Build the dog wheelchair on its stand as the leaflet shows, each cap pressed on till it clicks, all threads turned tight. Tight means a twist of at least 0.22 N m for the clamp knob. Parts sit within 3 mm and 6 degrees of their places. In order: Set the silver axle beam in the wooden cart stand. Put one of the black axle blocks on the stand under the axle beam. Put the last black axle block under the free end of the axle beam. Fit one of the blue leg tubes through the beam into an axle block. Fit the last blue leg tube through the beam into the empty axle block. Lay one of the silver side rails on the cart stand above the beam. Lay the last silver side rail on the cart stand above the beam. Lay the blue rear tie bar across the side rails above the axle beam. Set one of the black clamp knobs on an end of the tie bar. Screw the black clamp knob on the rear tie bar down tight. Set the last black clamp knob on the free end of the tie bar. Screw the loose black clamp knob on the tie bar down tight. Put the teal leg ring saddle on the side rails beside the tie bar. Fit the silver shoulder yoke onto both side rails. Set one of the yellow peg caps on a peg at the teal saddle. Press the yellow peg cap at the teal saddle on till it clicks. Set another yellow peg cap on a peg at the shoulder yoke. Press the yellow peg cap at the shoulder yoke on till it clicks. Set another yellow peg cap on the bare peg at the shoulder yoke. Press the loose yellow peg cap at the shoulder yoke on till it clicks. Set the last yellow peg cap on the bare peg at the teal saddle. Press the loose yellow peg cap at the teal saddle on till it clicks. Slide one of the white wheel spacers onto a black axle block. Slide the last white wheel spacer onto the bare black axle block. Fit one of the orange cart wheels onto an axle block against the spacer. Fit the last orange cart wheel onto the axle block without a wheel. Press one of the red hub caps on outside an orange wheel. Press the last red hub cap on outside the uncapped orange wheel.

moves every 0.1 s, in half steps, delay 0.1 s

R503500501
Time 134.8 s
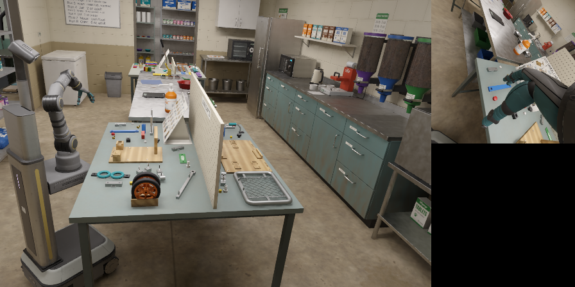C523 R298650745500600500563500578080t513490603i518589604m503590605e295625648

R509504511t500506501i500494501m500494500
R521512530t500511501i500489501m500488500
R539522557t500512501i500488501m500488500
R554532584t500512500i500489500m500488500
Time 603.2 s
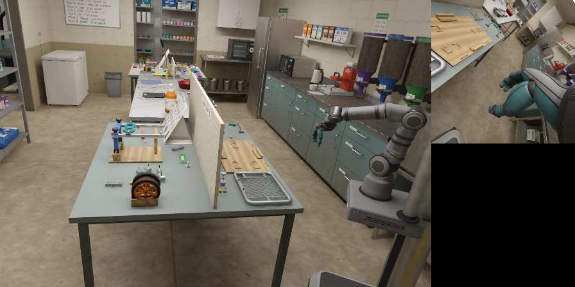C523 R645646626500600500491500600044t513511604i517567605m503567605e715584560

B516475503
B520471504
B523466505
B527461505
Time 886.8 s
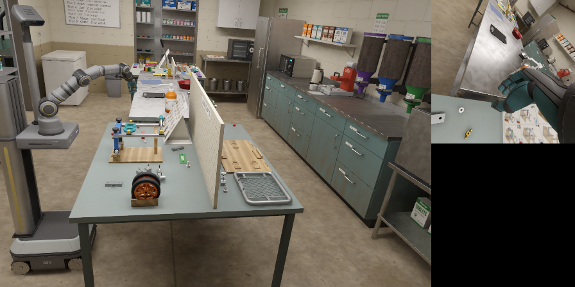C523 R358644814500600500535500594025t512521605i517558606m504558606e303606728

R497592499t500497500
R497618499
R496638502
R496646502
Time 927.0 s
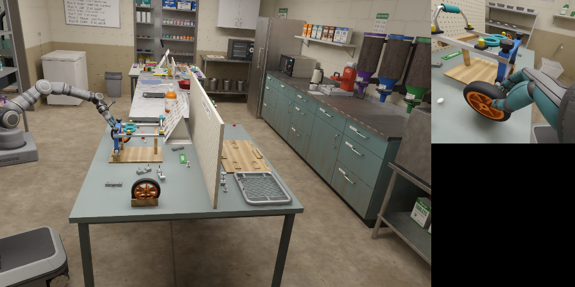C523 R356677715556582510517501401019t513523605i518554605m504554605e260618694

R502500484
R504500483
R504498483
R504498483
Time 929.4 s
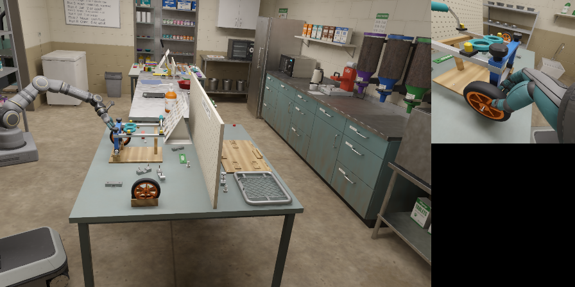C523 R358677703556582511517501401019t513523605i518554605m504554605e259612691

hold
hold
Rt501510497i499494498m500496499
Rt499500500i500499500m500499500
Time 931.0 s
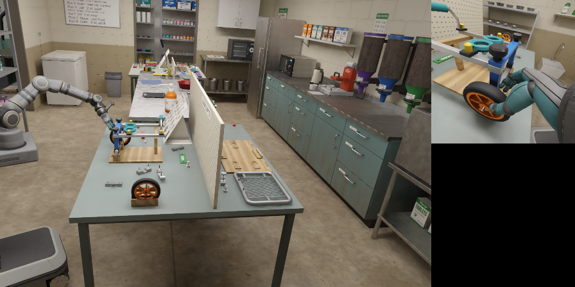C523 R357676703556582511517501401039t512513605i518565605m504565605e259612691

R476450495
R477430492
R484410494
R493390494
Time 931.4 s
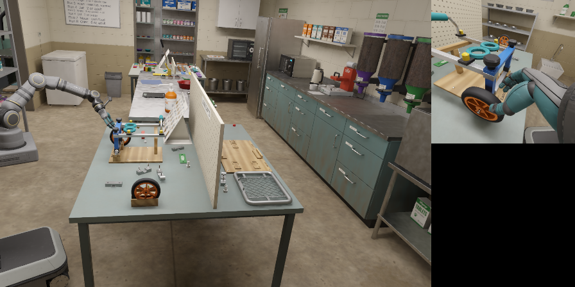C523 R354668703556582511517501402039t512513605i518565605m504565605e255608689

R504382483498496505500
R518386460494490516500
R534406432488480529500
R549432404483470542500
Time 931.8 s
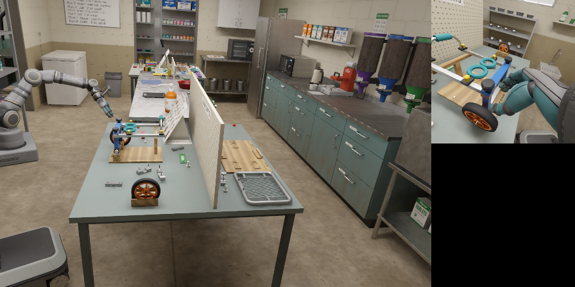C523 R355648698550586511522500402039t512513605i518565605m504565605e255600681

R559454387479464550500
R562466377477462553500
R560472380478462552500
R556476390479464548500
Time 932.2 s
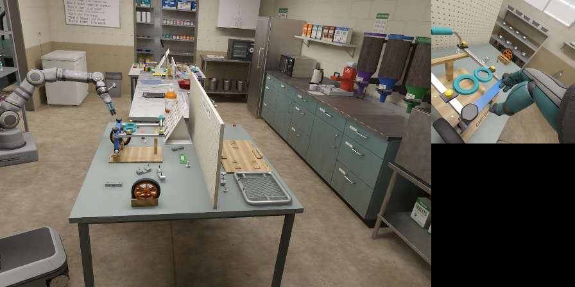C523 R363642681525596508539497408039t512513605i518565605m504565605e263599675

R547480409484470539500
R536486431488476529500
R523490456492484518500
R512496476496492510500
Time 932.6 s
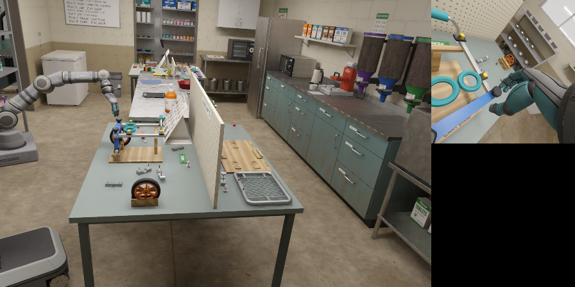C523 R370639666502600501555500416039t512513605i518565605m504565605e278606667

hold
R501500497
hold
hold
hold
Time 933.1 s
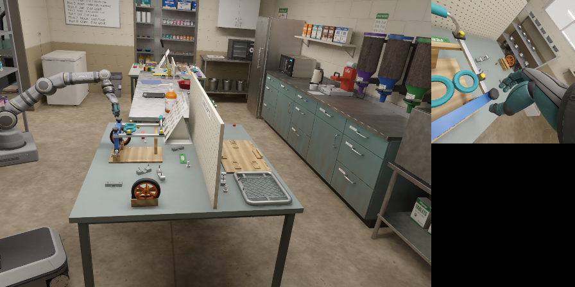C523 R371639665500600500556500417039t512513605i518565605m504565605e279608666

B503495495
B508485487
B514474477
B518464468
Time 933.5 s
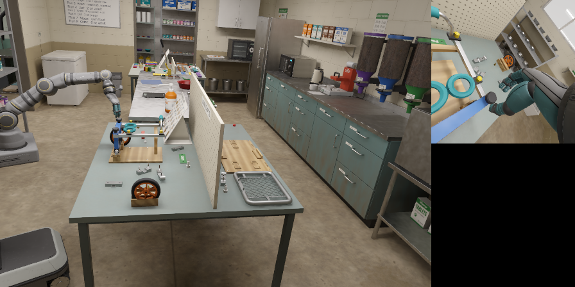C523 R375639660500600500554500416039t512513605i518565605m504565605e282608664

B522456460
B525449453
B528443448
B530440445
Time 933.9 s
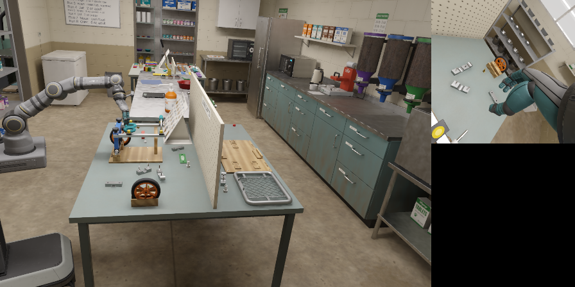C523 R398639624500600500541500409039t512513605i518565605m504565605e308608640

B530439445
B529440446
B528443448
R497498499 B526448452
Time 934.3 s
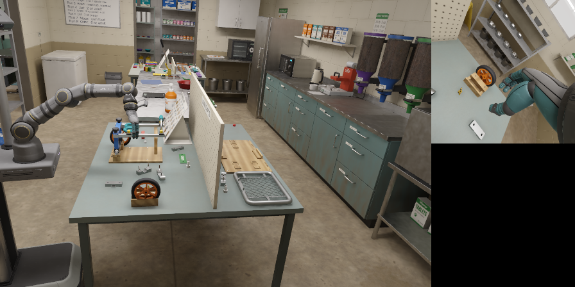C523 R417639587500600500528500404039t512513605i518565605m504565605e327608619

B522455459
B518463467
B514473476
B509484485
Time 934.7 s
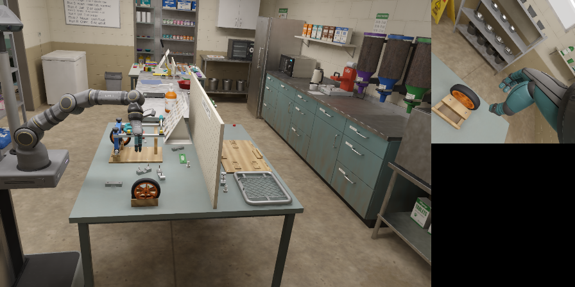C523 R428639552500600500517500401039t512513605i518565605m504565605e345607592

hold
hold
hold
hold
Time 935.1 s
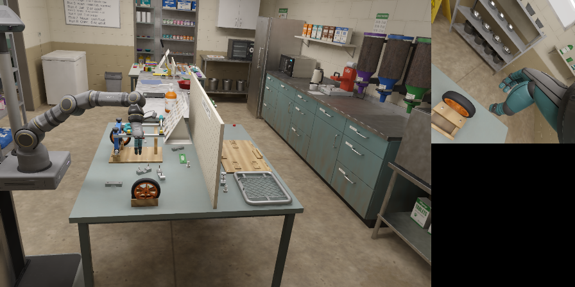C523 R428639550500600500516500401039t512513605i518565605m504565605e346607590

hold
R506518500i499501500m499501500
R512538502
R519566505i500501500m500501500
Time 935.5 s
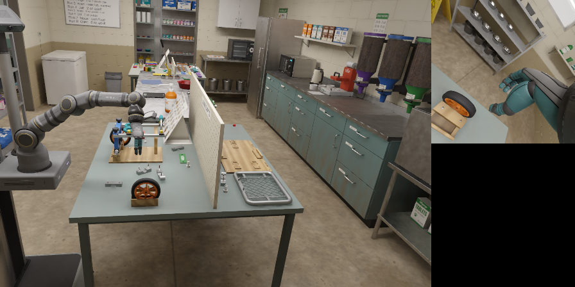C523 R429641550500600500516500401040t512513605i517565605m503565605e346608590

R526584504500498500500
R528590504
R528586504
R521570504
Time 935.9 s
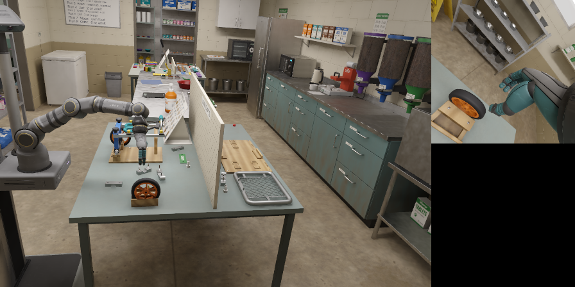C523 R433655551499600500516500401040t513513605i518566605m504566605e349612591

R514552503
R509530501
hold
hold
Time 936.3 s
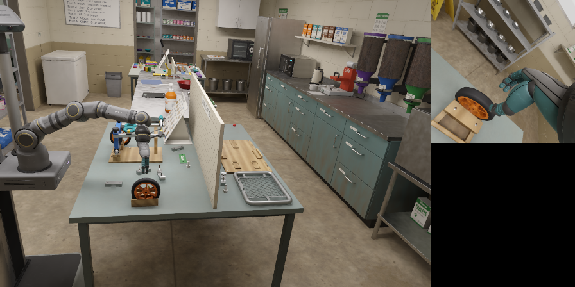C523 R435662551500600500517500401040t513513605i518566605m504566605e351615591

hold
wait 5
R498520501
R497540499
R497554499
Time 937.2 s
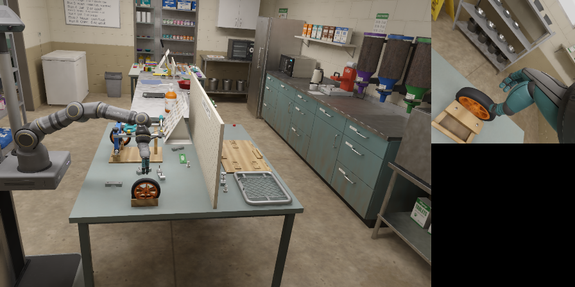C523 R435664551500600500517500401040t513513605i518566605m504566605e351615591

R499556498
R500552500
R500546500
R500532500
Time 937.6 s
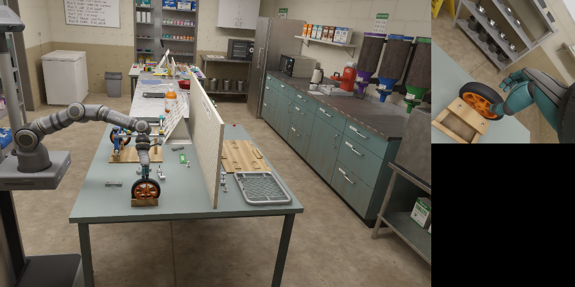C523 R435673551500600500516500401040t513513605i518566605m504566605e352617593

hold
hold
hold
hold
Rt500504500i500497500m500497500
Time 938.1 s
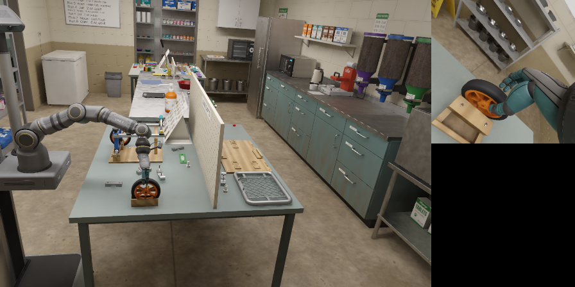C523 R435676551500600500517500401040t513513605i518566605m504566605e352618593

Rt500506500i500495500m500495500
Ri500495500m500495500
Rt500506500i500495500m500495500
Rt500506499i500495500m500495500
Rt500506499i500495500m500495500
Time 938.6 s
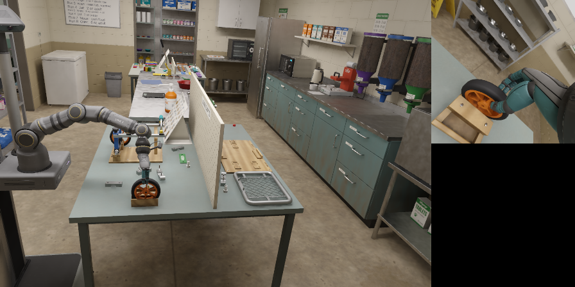C523 R435676551500600500517500401029t513519605i518560605m504560605e352618593

Rt500505500i500495500m500495500
Rt500499500i500495500m500495500
Rt500506498i500496499m500499499
Rt501514495i499493497m500497498
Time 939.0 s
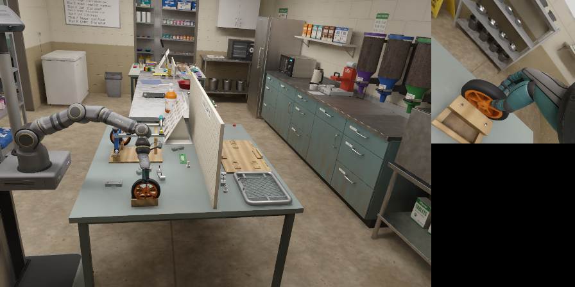C523 R435676551500600500517500401021t513521605i518555606m504555606e352618593

Rt502521493i499490496m500496497
Rt502518494m500495498
Rt502517495i500488497m500494498
hold
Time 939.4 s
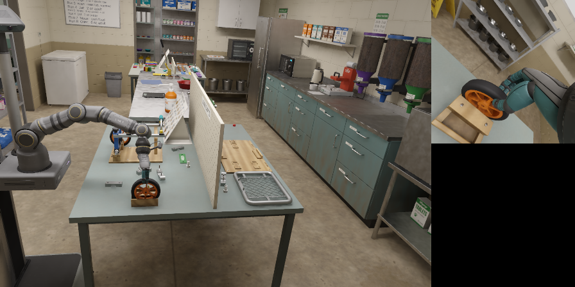C523 R435676551500600500517500401019t513524604i517555605m504556605e352618593

hold
hold
R499476498
R499452498
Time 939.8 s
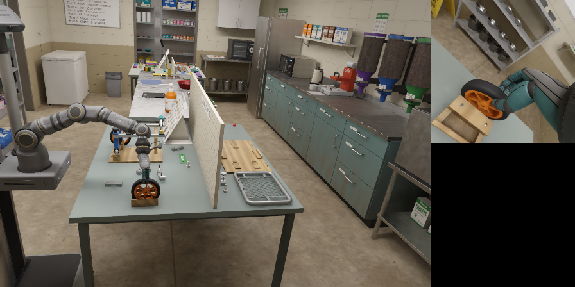C523 R435676551500600500517500401019t513524604i518555605m504556605e352617593

R497430499
R496418500
R492406501
R484396504500496500500
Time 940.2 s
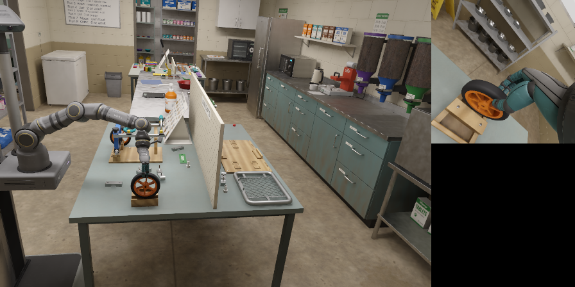C523 R435667551500600500517500401019t513524604i518555605m504556605e351615592

R473398518499484503500
R462410533497466503500
R455432549495446509500
R451452559491432510500
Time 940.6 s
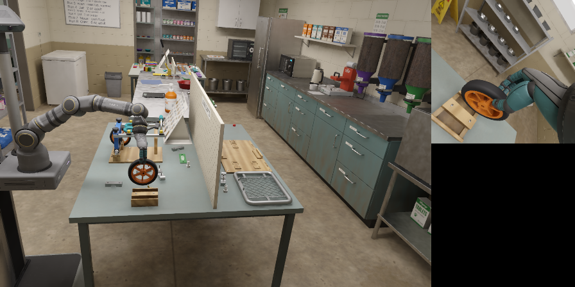C523 R431649554499600499527499404019t513524604i518555605m504556605e342603594

R449466565490424513500
R446470568490422513500
R445472571490420513500
R446472572490420513500
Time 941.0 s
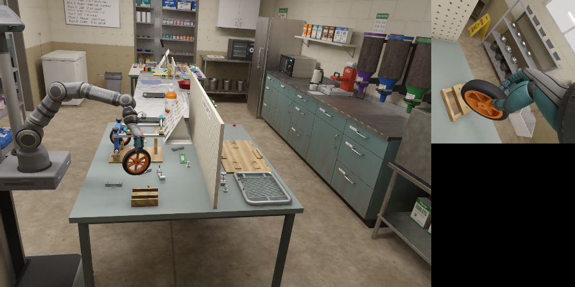C523 R422643565494599492565497424019t513524604i518555605m504556605e325590596

R446472572488420514500
R446472572488420514500
R445470571487422510500
R443470571486422504500
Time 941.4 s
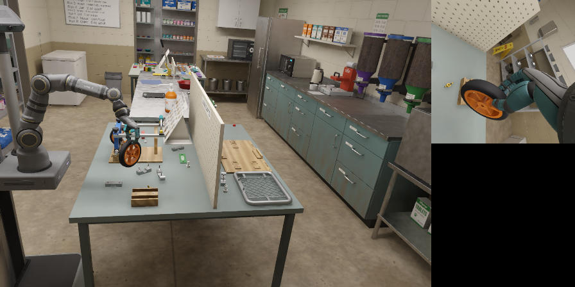C523 R414639575493598483589499455019t513524604i518555605m504556605e314585593

R443470571485422500500
R442472569484420498500
R442472569484420498500
R442472569484420498500
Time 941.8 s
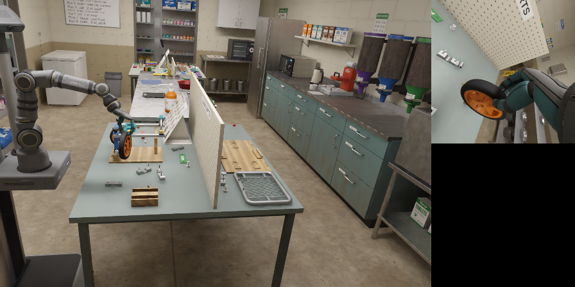C523 R405634586502596473600497499019t513524604i518555605m504556605e300582587

R442472569485420500500
R444472569485420500500
R444472569486420497500
R443472567489422494500
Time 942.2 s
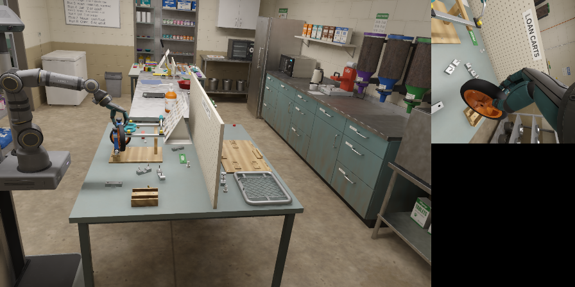C523 R394629599519593469587499549019t513524604i518555605m504556605e287582579

R441472568492420490500
R443472565493420488500
R443472565494420485500e485524426
R444474564494420485500
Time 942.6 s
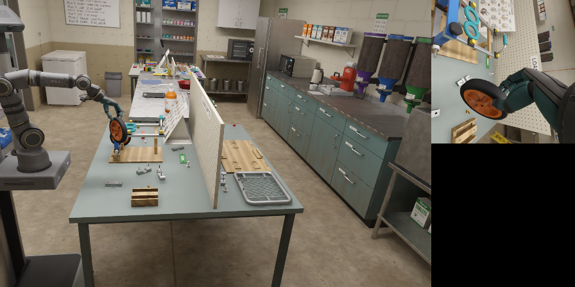C523 R385625611537590476557498582019t513524604i518555605m504556605e282585569

R444472564494420485500
R446474563494420485500
R449474560495426487500
R453478554495432489500
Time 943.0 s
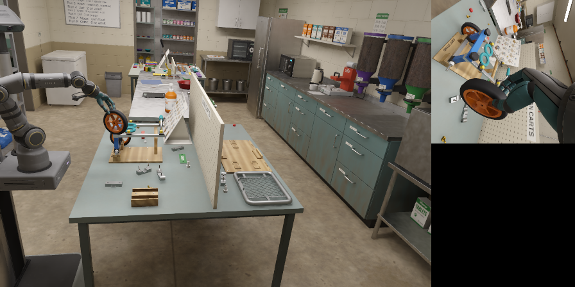C523 R376620622552585493515498599019t513524604i518555605m504556605e284589558

R463482541496448491500
R475486528499462492500
R487492516500478496500
hold
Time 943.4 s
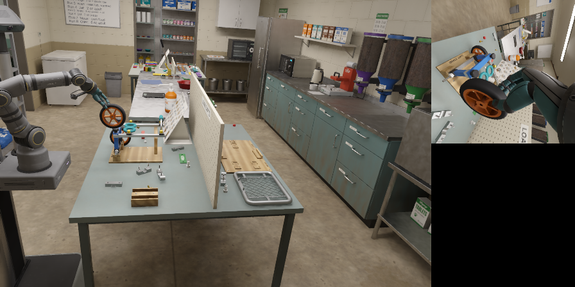C523 R370617629556582508486500599019t513524604i518555605m504556605e288591554

hold
hold
hold
hold
hold
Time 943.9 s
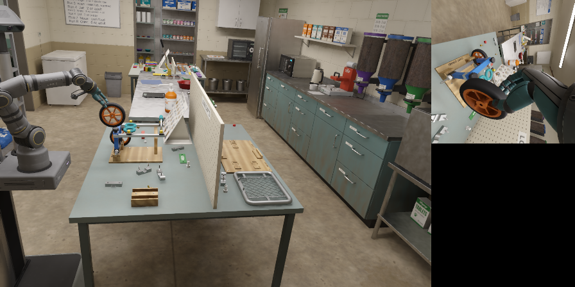C523 R370617630556582510483500599019t513524604i518555605m504556605e289591554

R504498498
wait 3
R502500499
R502508499e502508499
R502520499e502520499
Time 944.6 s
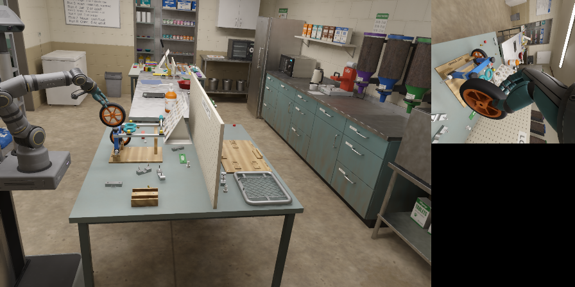C523 R370617630556582510483500599019t513524604i518555605m504556605e289591554

R502536499e502538499
R502552499i499488496e499550498
R502566499e499556498
R502564499e499556498
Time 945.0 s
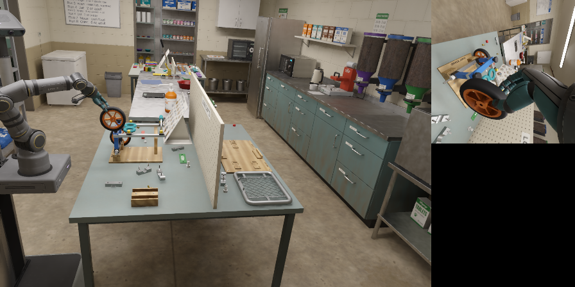C523 R370625630556582510483500599019t513524604i518555605m504556605e289598553

R502558499e499556498
R502556499e500556500
R500554500e500556500
R500552500e500556500
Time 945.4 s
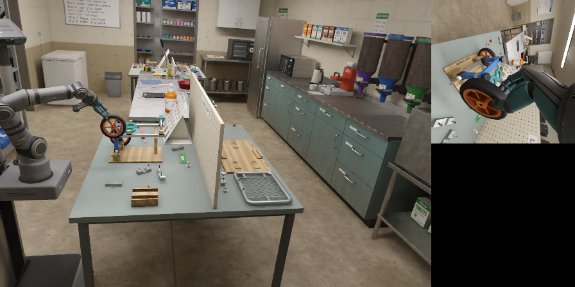C523 R370635630556582510483500599019t513524604i518555605m504556605e289607553

R500554500e500556500
R502554499e500556500
R502554499e500556500
R502548499e501554502
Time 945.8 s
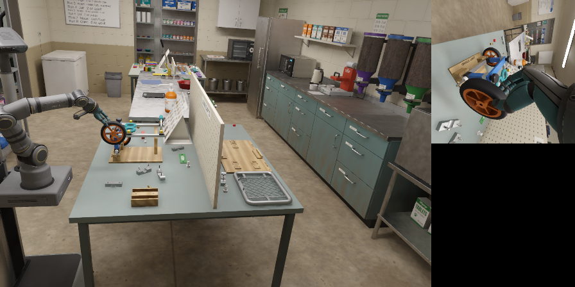C523 R370644630556582510483500599019t513524604i518555605m504556605e289617553

R502538499e501550502
Re501534502
hold
hold
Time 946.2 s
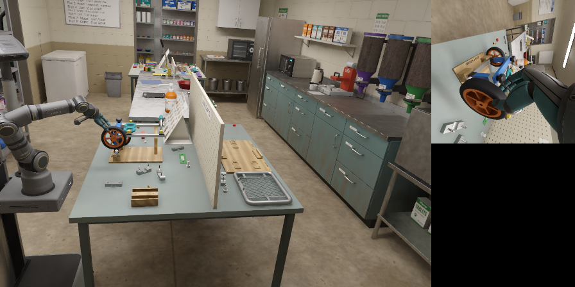C523 R370649630556582510483500599019t513524604i518555605m504556605e289622554

hold
R500524500499500498500
R500548500
R499582498
R501602497
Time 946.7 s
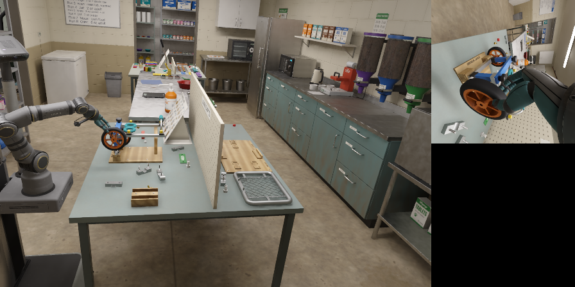C523 R370653630557582509483500599019t513524604i518555605m504556605e289624553

R499610498
R500606500
R500584500
R500562500
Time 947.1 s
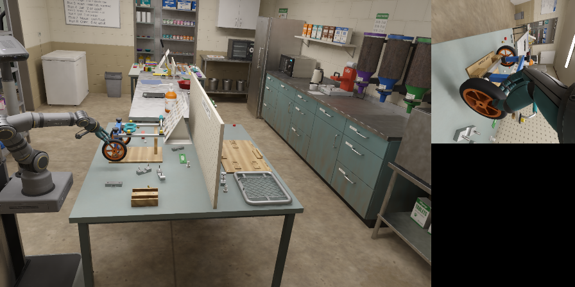C523 R370671630557582509483500599019t513524604i518555605m504556605e290625551

R500536500
hold
hold
hold
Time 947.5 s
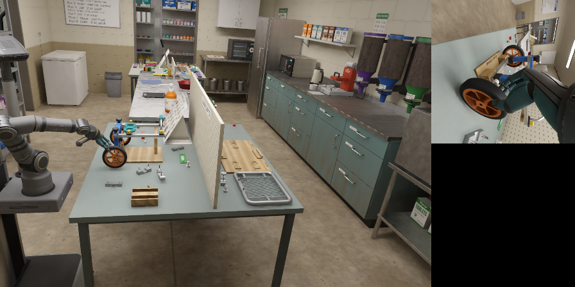C523 R370677630557582509483500599019t513524604i518555605m504556605e291625551

hold
hold
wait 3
R501498502
R500498506502502499500
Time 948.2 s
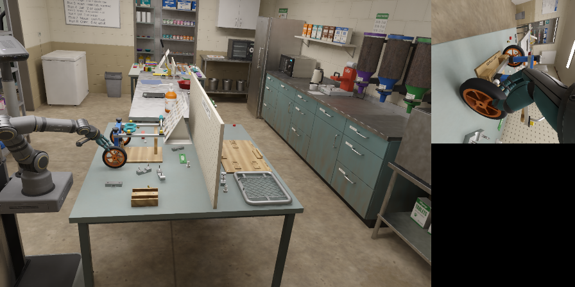C523 R370677630557582509483500599019t513524604i518555605m504556605e291625551

R500498511
R499500513
R499500513503500501500
R499500513
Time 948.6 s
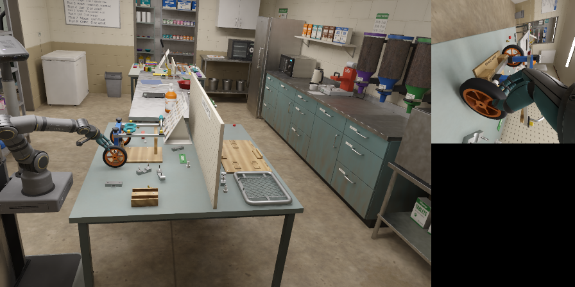C523 R370677632557582510484500599019t513524604i518555605m504556605e291624552

R499498513
R500498515
R500498515
R500498515
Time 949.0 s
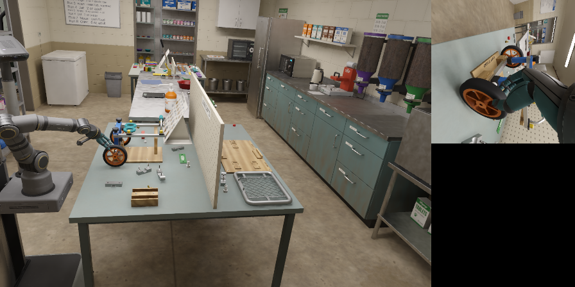C523 R369677634557582510484499599019t513524604i518555605m504556605e292624552

R497498514
R497500514
R498500512
hold
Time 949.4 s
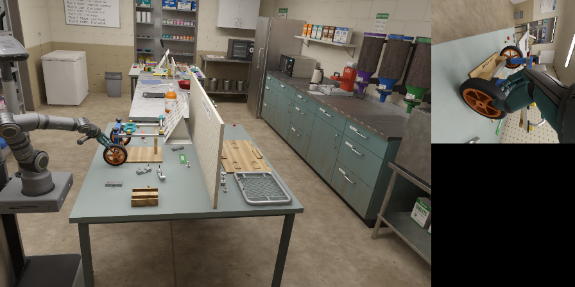C523 R369677637557582510484499599019t513524604i518555605m504555605e293623554

hold
hold
hold
hold
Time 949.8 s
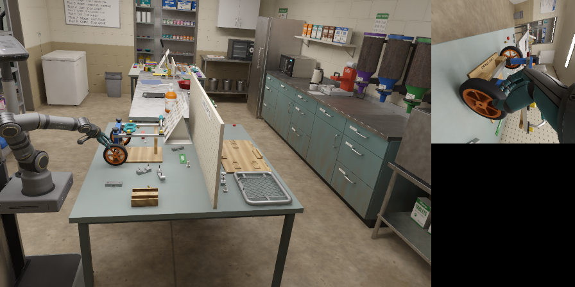C523 R369677637557582510484499599019t513524604i518555605m504555605e293623554

R501500513
R497500525
R496500532
R497500529
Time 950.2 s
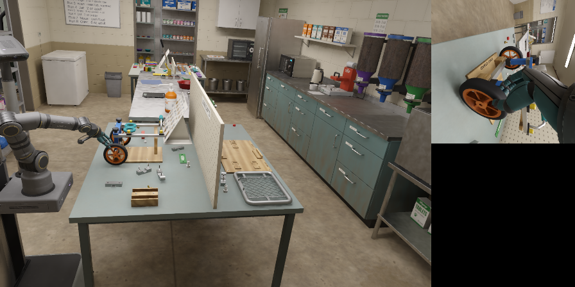C523 R368677639557582510484499599019t513524604i518555605m504555605e293622555

R498500520
hold
hold
hold
